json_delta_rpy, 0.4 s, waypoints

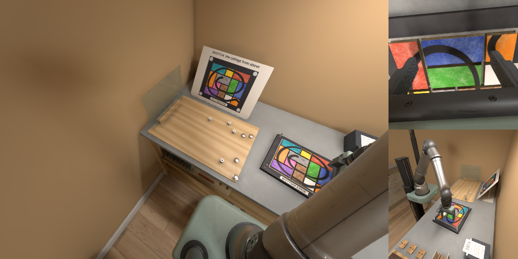R 468 -207 65, 0 0 -100, -100 9 -1, 99. Base. Camera -7 188 690, 49 30 -82, 53 -85 0

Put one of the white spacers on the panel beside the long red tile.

{"arm": {"position": {"x": 4.0, "y": 74.4, "z": 25.4}, "rotation": {"roll": 0.0, "pitch": 0.1, "yaw": 0.0}, "grip": 0.54}}
